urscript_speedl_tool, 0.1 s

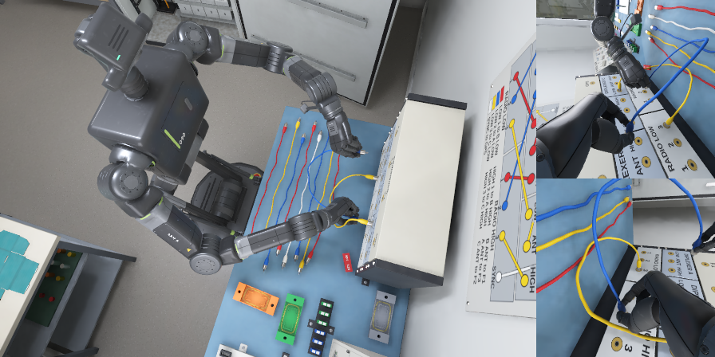R 157 1068 238, 72 64 -25, 33 0 94, 3, tips 14 34 124, 16 58 126, 7 45 63, -10 43 56, -22 42 51. L 163 929 414, 74 64 -21, 27 0 96, 2, tips 14 -35 124, 16 -59 126, 6 -45 64, -10 -43 57, -22 -42 52. Base. Camera 1150, -11 93 34, 99 12 0

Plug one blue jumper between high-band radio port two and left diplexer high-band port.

speedl(in_tool([-0.001, 0.002, 0.003, 0.00, 0.00, 0.00]), a=5) # right
rq_move(255) # right
set_thumb([0.000, 0.000, 0.000]) # right
set_index([0.000, 0.000, 0.000]) # right
set_middle([0.000, 0.000, 0.000]) # right
set_ring([0.000, 0.000, 0.000]) # right
set_little([0.000, 0.000, 0.000]) # right
speedl(in_tool([0.000, 0.000, 0.000, 0.00, 0.00, 0.00]), a=5) # left
rq_move(255) # left
set_thumb([0.000, 0.000, 0.000]) # left
set_index([0.000, 0.000, 0.000]) # left
set_middle([0.000, 0.000, 0.000]) # left
set_ring([0.000, 0.000, 0.000]) # left
set_little([0.000, 0.000, 0.000]) # left
set_base([0.000, 0.000, 0.00])
